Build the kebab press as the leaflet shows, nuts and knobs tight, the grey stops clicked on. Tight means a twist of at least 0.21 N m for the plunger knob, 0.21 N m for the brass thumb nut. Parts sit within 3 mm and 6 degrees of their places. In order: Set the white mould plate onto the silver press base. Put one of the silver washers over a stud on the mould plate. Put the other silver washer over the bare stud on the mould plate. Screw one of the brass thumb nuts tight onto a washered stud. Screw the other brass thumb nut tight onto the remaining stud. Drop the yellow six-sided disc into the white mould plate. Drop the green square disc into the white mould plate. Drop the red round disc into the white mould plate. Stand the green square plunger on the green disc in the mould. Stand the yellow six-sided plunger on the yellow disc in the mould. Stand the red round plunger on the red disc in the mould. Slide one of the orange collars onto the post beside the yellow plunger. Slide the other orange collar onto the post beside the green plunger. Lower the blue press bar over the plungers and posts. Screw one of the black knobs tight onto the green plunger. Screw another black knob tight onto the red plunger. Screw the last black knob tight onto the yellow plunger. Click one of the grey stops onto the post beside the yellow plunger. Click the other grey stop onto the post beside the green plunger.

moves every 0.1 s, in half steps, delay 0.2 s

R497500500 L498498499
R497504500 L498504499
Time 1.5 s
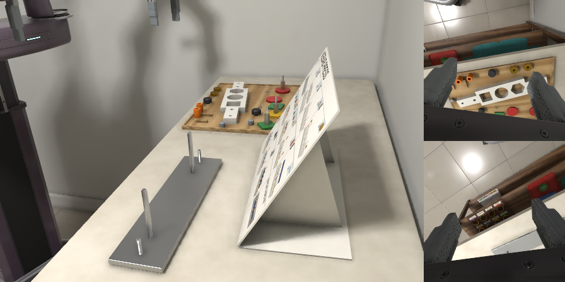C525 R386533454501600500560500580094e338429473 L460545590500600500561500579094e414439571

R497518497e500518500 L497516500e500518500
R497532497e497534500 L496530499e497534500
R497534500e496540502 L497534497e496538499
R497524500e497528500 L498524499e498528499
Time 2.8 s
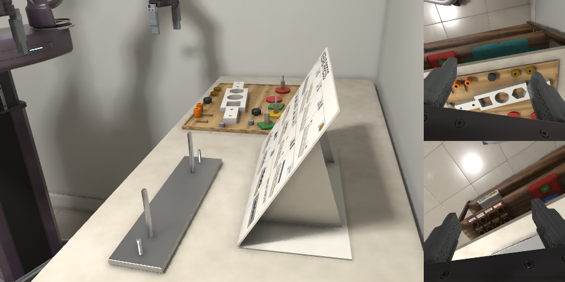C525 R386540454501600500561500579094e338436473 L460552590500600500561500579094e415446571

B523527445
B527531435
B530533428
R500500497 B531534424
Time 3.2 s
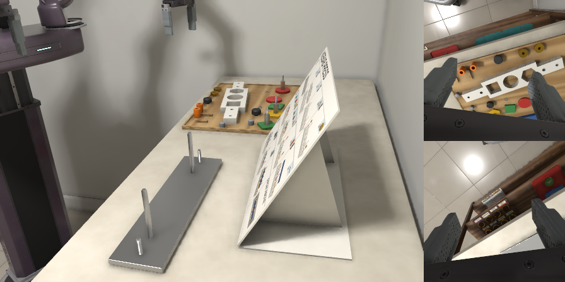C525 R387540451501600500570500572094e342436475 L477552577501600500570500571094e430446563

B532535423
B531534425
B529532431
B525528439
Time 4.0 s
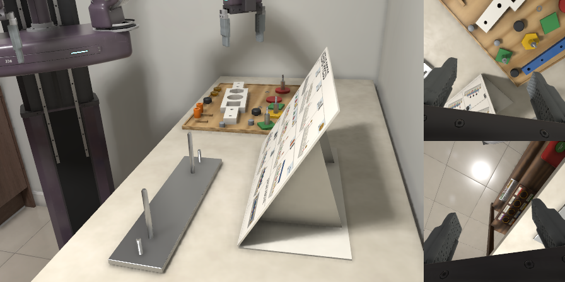C525 R390540438500600500592500539094e357436478 L522553519500600500592500538094e472446525

hold
hold
hold
hold
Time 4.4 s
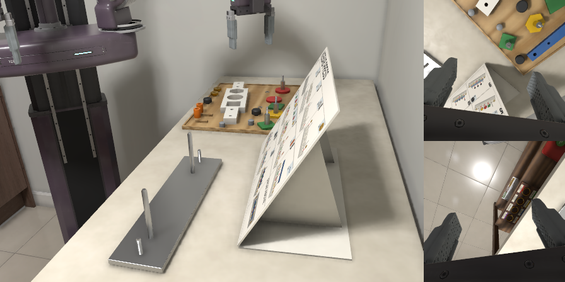C525 R389540437500600500594500535094e358436479 L525553511500600500594500534094e475446520

L501500498
hold
hold
hold
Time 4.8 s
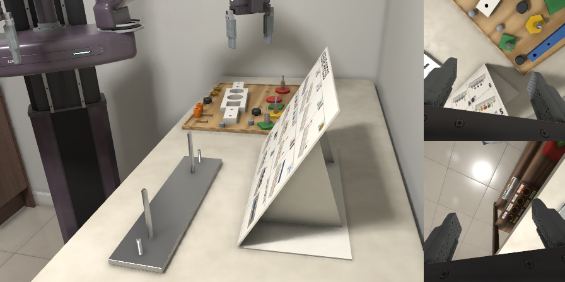C525 R389540437500600499594500535094e358436478 L524553512500600500594500534094e476446520

L495498509500494500500
L494500516500484500500
L493504523500472500500
L492508530500460500500
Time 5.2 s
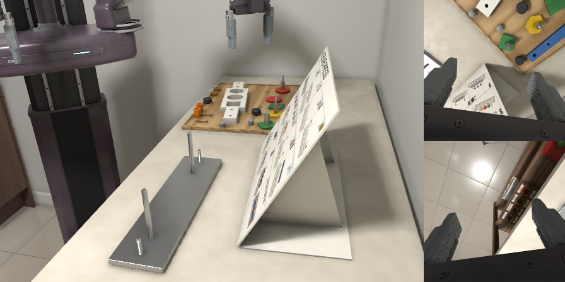C525 R389540437500600499594500535094e358436478 L524553512500600500593500536094e476446520

L490514536500446500500
L490520539501434498460
L490524539501426498460
L490526539500422500460
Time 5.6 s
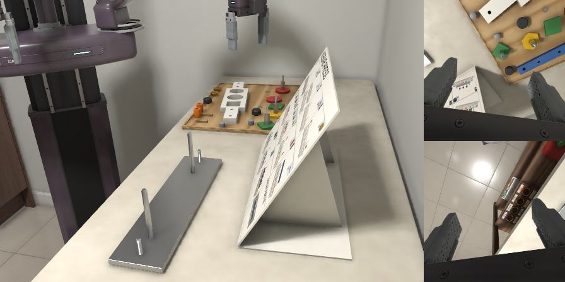C525 R389540437500600500594500535094e358436478 L523555518500600500580500560094e476446523

L490526539500420500478
L490528536502420501500
L491528532502420501500
L492526530501420498500
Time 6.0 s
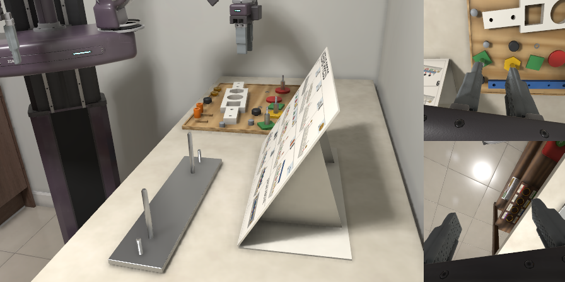C525 R389540437500600500594500535094e358436478 L521560527500600500535500594032e478448527

L492526530501418498500
L490528529501418498500
L492528527500420500500
L492526527500420500500
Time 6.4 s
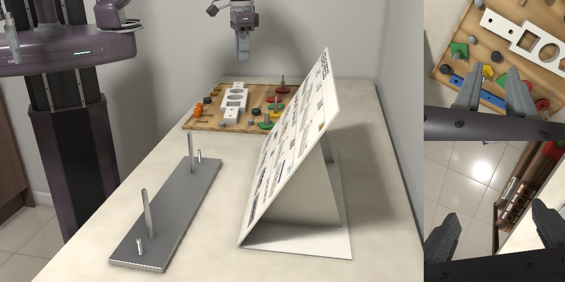C525 R389540437500600500594500535094e358436478 L520567533500600500477500597032e482451530

L493526526501420498500
L492526525501418498500
L492526525500420500500
L492528527500420500500
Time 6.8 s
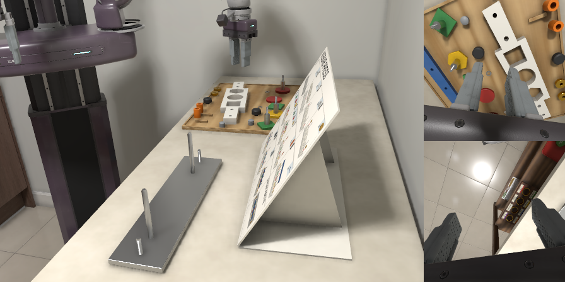C525 R389540437500600499594500535094e358436478 L519573539500600500427500568032e485455534

L493530526503418500500
L493530526503418500500
L493528523501420498500
L494528524500420500500
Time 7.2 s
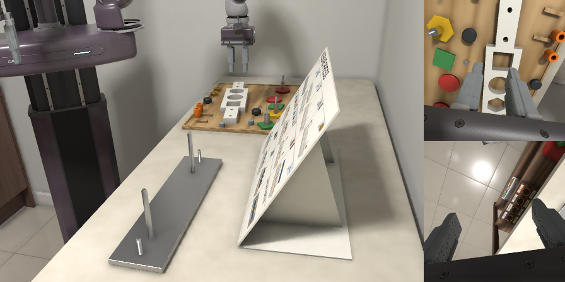C525 R389540437500600499594500535094e358436478 L518579545500600500401500515032e488459538

L493532526500420500500
L492534527501420498500
L492534527501418498500
L493534529501420498500
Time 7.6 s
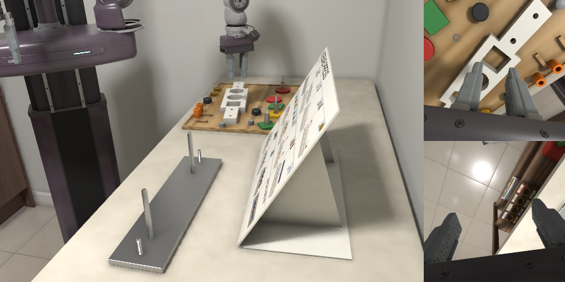C525 R389540437500600499594500535094e358436478 L517586550499600500409499458032e491465543

L492536527500424500500
L492536527500430500500
L493532526503440500500
L494528522503452500500
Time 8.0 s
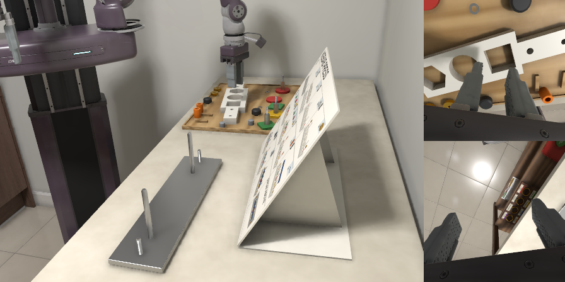C525 R389540437500600499594500535094e358436478 L516594556500600499447499415032e494471548

L495520514501466498500
L495514509500480500500
L496506505500490500500
hold
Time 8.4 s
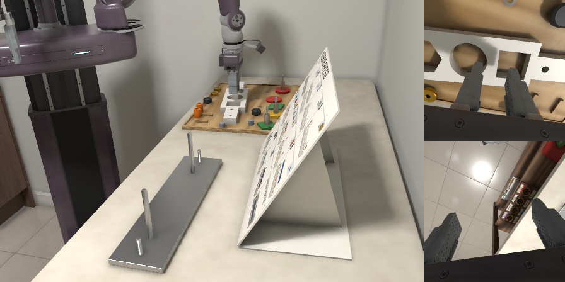C525 R389540437500600499594500535094e358436478 L515601561500600500481500402032e495477553

hold
hold
hold
hold
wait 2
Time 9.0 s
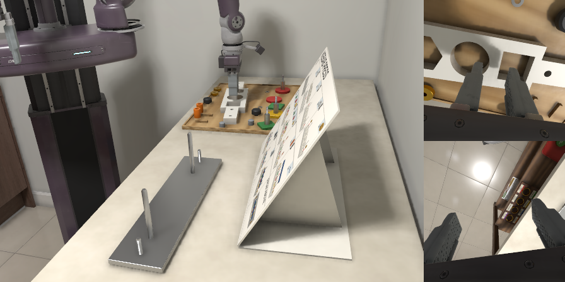C525 R389540437500600499594500535094e358436478 L514602561500600500486500401032e496477553

L497502500
L497510500
L499524502
L500534500
L500536500
L498530499
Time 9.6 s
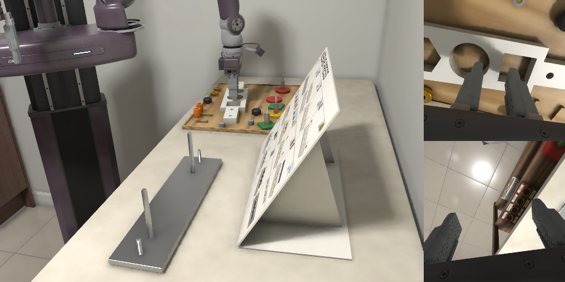C525 R389540437500600499594500535094e358436478 L514604561500600500486500401032e496480554

L497520500
L497510500
hold
L498500499
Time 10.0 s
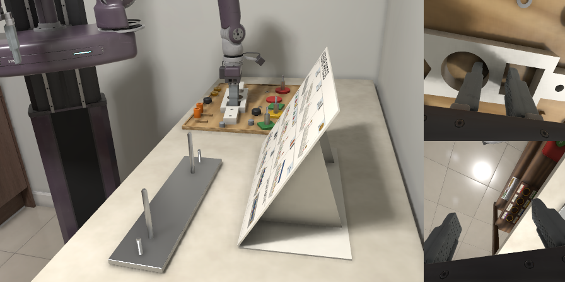C525 R389540437500600499594500535094e358436478 L514611561499600500486500401032e499486555

L498498499501500498468
hold
L500498500500500500500
hold
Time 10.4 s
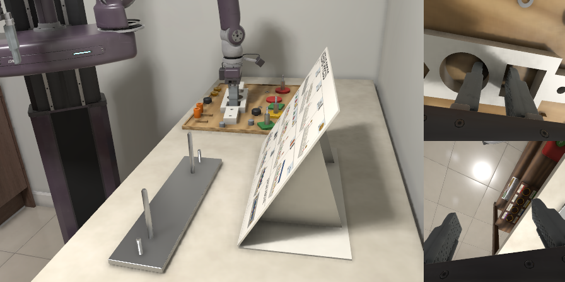C525 R389540437500600499594500535094e358436478 L514612561500600500486500401027e499487555

hold
hold
L497486500
L496474499500502500500
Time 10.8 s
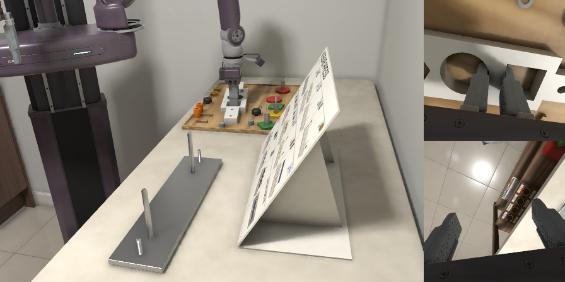C525 R389540437500600499594500535094e358436478 L514612561500600500486500401020e499487555

L491456489500508500500
L481442476500516500500
L468436448500532500500
L457438419500550500500
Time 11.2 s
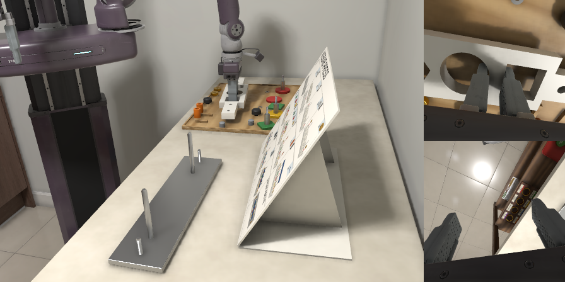C525 R389540437500600499594500535094e358436478 L513606560500600500482500402020e497482554

L450446397500564500500
L449450386499572502500
Re500498500 L449456383499578502500e460458406
L451460383499580502500e453464405
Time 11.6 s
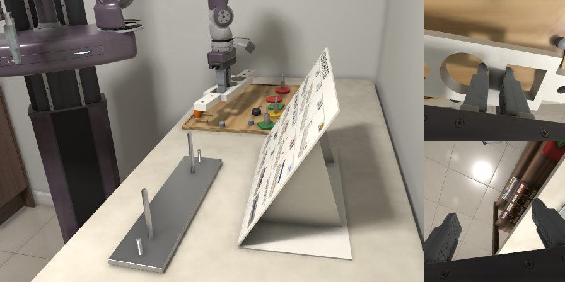C525 R389540437500600499594500535094e358436478 L505594543501600500446501416019e492469542

L455466388499580502500e450472411
Re497502503 L458470396500580500500e450476421
L461472402500580500500e454480428
L465472400499580502500e460480430
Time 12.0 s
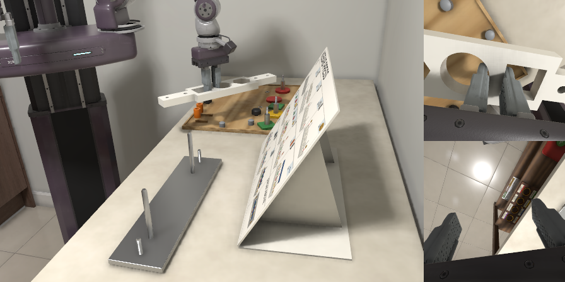C525 R389540437500600499594500535094e358436479 L496586519500600501409500459019e484461522

L464478399499580502500e462486434
L464480399497580500500
L465478397497580500500
L466478396497580500500
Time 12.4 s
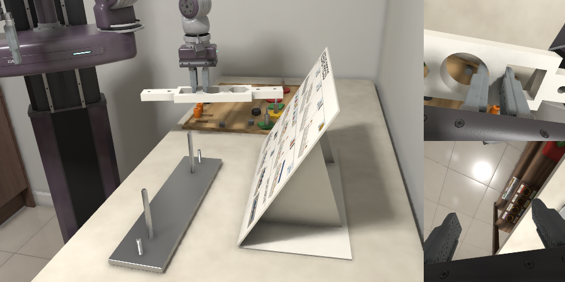C525 R389540437500600499594500535094e359436478 L488582498500600501401500517019e474457507

L466480393497580500500
L465482389497580500500
L464484386499580502500
L467486386497580500500
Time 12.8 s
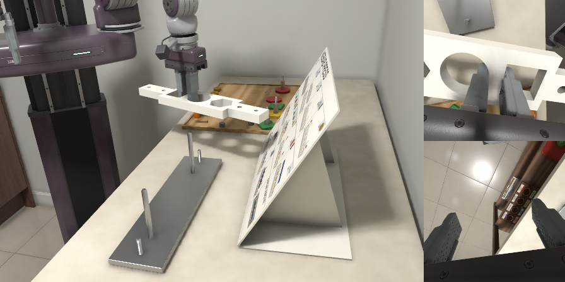C525 R389540437500600499594500535094e359436478 L482578476500600501428499569019e466455496

L467490380497580500500
L467492375497578500500
L468498376497570500500
L473504383496560502500
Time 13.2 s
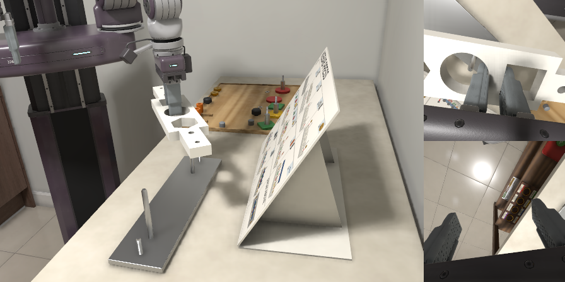C525 R389540437500600499594500535094e359436478 L475576451500600502478498598019e459458484

L480512402496548502500
L487516421497536500500
L494516447497524500500
L498512469497516500500
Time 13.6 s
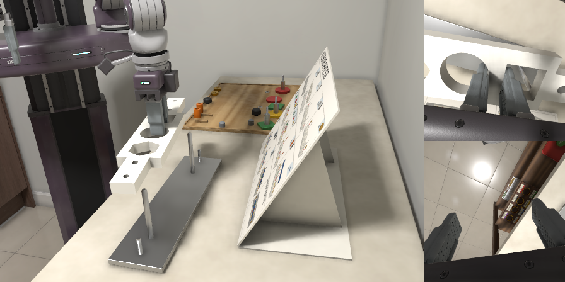C525 R389540437500600499594500535094e358436479 L470578429500600501519499598019e455466472

L501506487497510500500
hold
L500498500
hold
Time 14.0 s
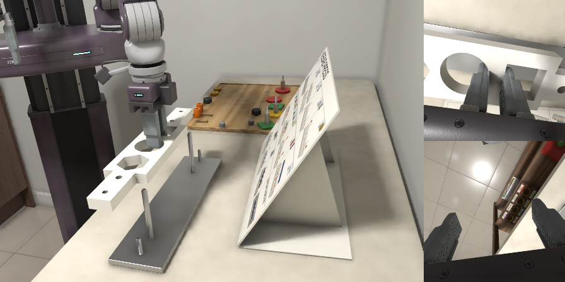C525 R389540437500600500594500535094e358436479 L469581423500600501530499596019e455471467

hold
L508498507
L518502513
L529506518497500500500
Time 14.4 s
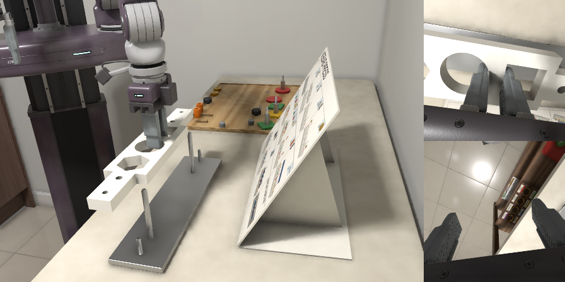C525 R389540437500600500594500535094e358436479 L470581423500600500530500596019e455471467

L534508522
L527506518
L515502510
L505500504
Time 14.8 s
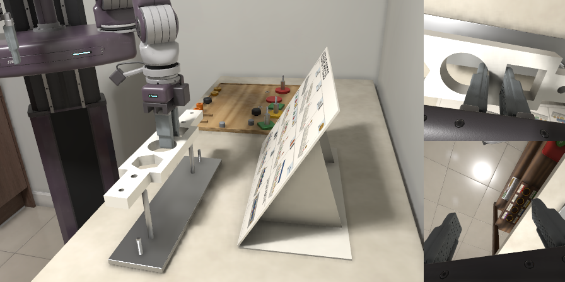C525 R389540437500600500594500535094e358436479 L476583426500600499530501596019e459472468

hold
L499496502
hold
hold
hold
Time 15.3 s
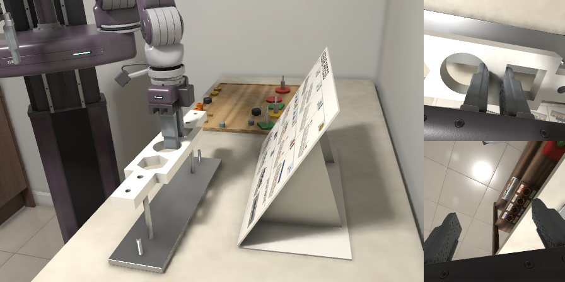C525 R389540437500600500594500535094e358436479 L477583427500600500530500596019e460472468

L497496503
hold
L499496504
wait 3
L500498500
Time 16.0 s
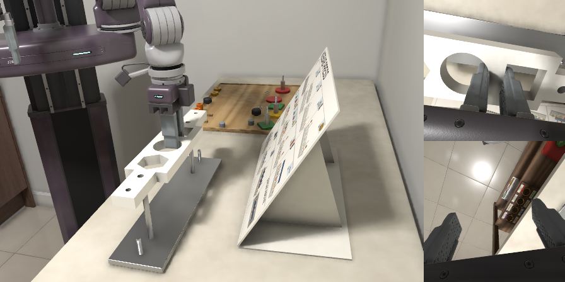C525 R389540437500600500594500535094e358436479 L477583427500600500529500596019e460472468

L500498500498498499500
L500502500
L500504500
L499508502
L499506502
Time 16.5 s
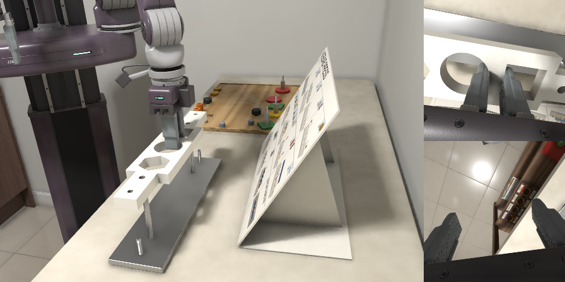C525 R389540437500600500594500535094e358436479 L478584427501600499529500596019e460472468

L499506502
L499504502
hold
hold
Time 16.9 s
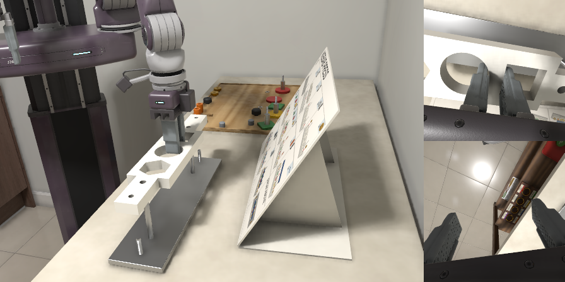C525 R389540437500600500594500535094e358436479 L478586427501600499529501596019e460474467

hold
L499506502
L499518502
L499532502
L499542502
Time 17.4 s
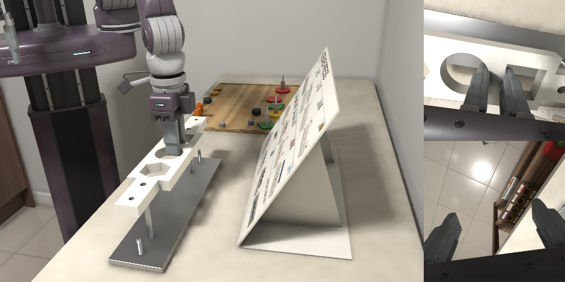C525 R389540437500600500594500535094e358436479 L478588427501600499529500596019e461475467

L499548502
L499548502
L499546502
L499546502
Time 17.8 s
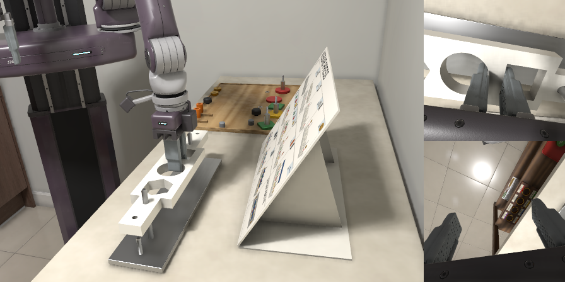C525 R389540437500600500594500535094e358436479 L478598427501600499529500596019e462482464

L499540502
L499532502
L499520502
L499510502
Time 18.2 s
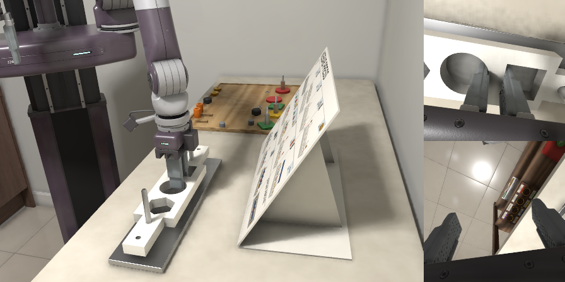C525 R389540437500600500594500535094e358436479 L478608427501600499529500596019e463490461

hold
hold
hold
L497498503500500500512
hold
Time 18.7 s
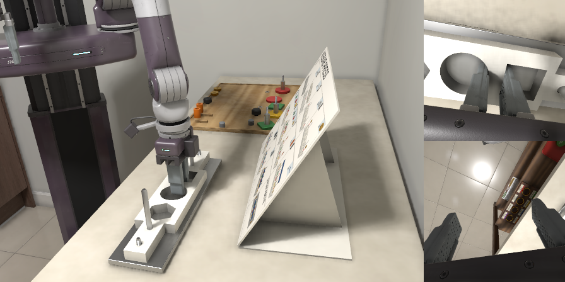C525 R389540437500600500594500535094e358436479 L478610427501600499529501596019e463493460

hold
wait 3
L499488502
L503476503
L515468510
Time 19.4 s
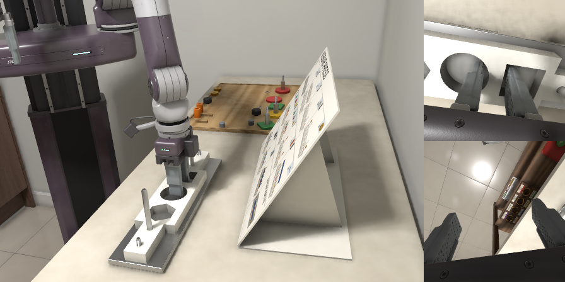C525 R389540437500600500594500535094e358436478 L478610427501600499529501596031e463493460

L531464525500498500500
L550468549
L561476570500496500497
L564484585500494500500
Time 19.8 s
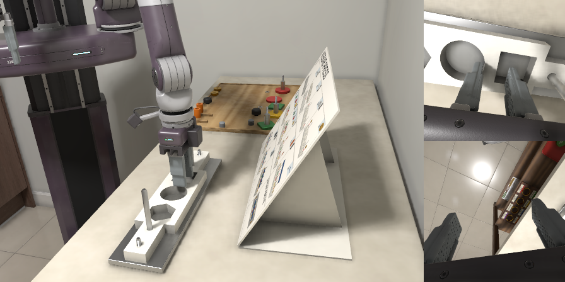C525 R389540437500600500594500535094e358436478 L481605429501600499528501596031e465488463

L561486594500494500500
L557488598503494500500
L554490599503494500500
L552492599501494498500
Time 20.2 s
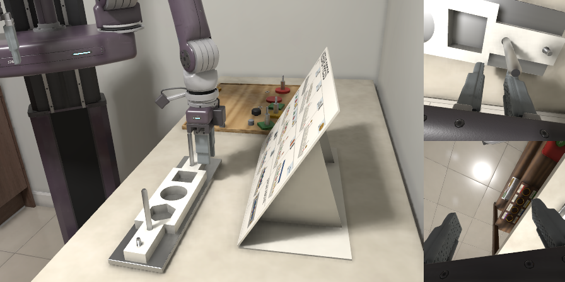C525 R389540437500600500594500535094e358436478 L494601446500600498525502597028e475482473

L550492600501492498500
L549494602501492498500
L548494603503492500500
L548494603503492500500
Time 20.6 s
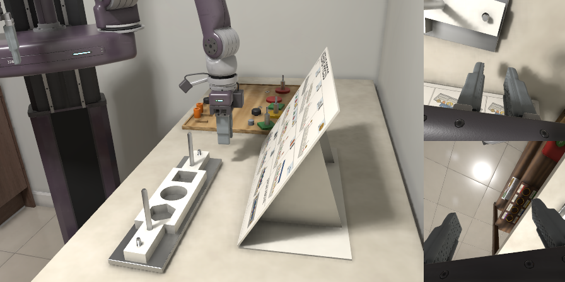C525 R389540437500600500594500535094e358436478 L505599466501600499520501598028e484478485

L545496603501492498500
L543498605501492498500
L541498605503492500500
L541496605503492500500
